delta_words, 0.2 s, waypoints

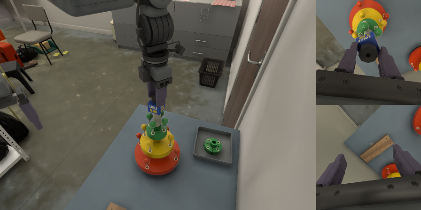R -307 280 227, 0 100 0, 79 0 61, 94. L -6 344 420, 0 100 0, 48 0 -88, 44. Base. Camera 1429, 0 67 75, 100 1 0

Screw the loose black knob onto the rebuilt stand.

L right 0 close 15 B500500500
